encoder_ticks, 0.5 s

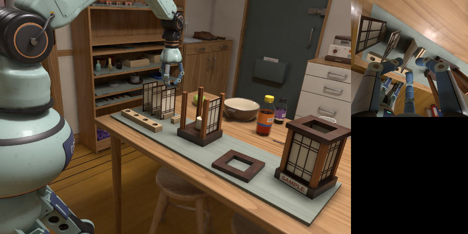R joints -39 46 76 -6 52 103, 456 383 180, 0 0 -100, 50 -87 1, 32, tips 0 -24 147, 20 12 147, -20 12 146. Torso joints 285. Base. Camera 156 -765 510, 26 89 -38, 96 -26 6
1602,2571,2916,1977,2643,3220,32,0,-24,147,20,12,147,-20,12,146,285,0,0,2048

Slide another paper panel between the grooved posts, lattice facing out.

1603,2582,2927,1976,2620,3220,32,0,-25,147,21,12,146,-20,12,146,285,0,0,2048
